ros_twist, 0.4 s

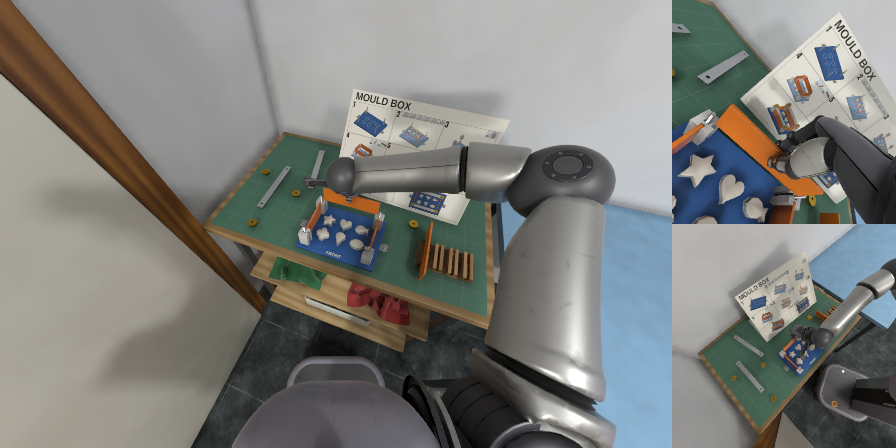R 546 -44 885, 4 1 -100, 91 -41 4, 1, tips 13 32 105, 20 45 106, 5 46 105, -8 36 47. Base. Head 0 54. Camera 124 -1 1350, 58 0 -81, 0 -100 0

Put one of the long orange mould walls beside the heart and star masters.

twist: {linear: {x: 0.002, y: 0.000, z: -0.005}, angular: {x: 0.00, y: 0.00, z: 0.00}}
gripper: {position: 0.000}
thumb: {thumb_x: -0.004, thumb_y: 0.000, thumb_z: -0.002}
index: {index_x: 0.003, index_y: 0.000, index_z: 0.001}
middle: {middle_x: 0.000, middle_y: 0.000, middle_z: 0.000}
ring: {ring_x: 0.000, ring_y: 0.000, ring_z: 0.000}
cmd_vel: {linear: {x: 0.000, y: 0.000}, angular: {z: 0.000}}
head: {pan: 0.00, tilt: 0.00}
